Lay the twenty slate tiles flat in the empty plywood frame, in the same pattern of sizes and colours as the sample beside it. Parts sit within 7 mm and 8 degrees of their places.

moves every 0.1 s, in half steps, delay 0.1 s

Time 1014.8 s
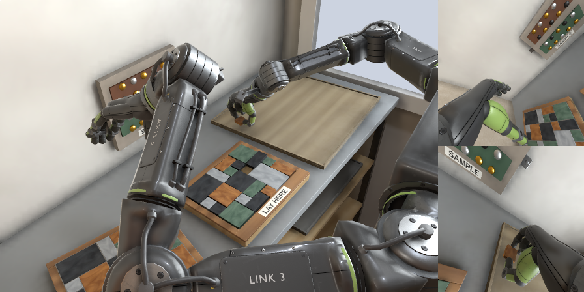C539 R509664484497600503435496576013t517526607i517565608m506543568r490540560l479540555e600603481 L454607381471594485579515440096t515512623i521394624m504394625r487393622l472396602e475596305

R503482410498492499500m500500497r500501497l500501498e481496495
R505490399498492499500e469500490
R505498396500492500500e462500487
R505500396500490500500m500501498r499501499l500501498e460498486
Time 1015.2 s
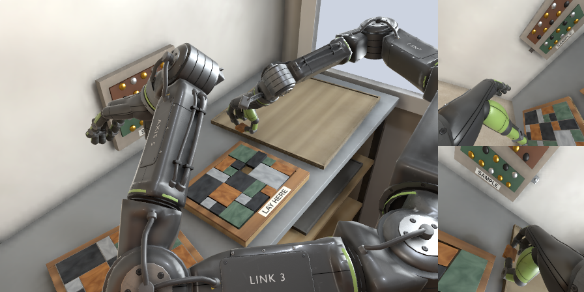C539 R509661464497600502431496572013t518527607i517566608m506543565r490541558l479540553e594603480 L454607381471594485579515440096t515512623i521394624m504394625r487393622l472396602e475596305

R506500397498490499500e454502483
R505500401498492499500e452502477
R504502413497492500500t500507497m500501499r500502499
R505508430498492499500
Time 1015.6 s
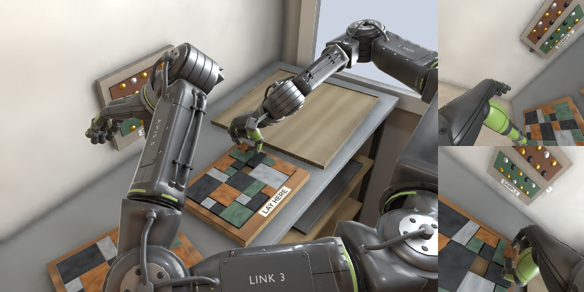C539 R509662442497600501426497567013t518527607i517566608m506544563r490541557l478541551e585603475 L454607381471594485579515440096t515512623i521394624m504394625r487393622l472396602e475596305

R505510450
R504514467500498500500
R503510484
hold
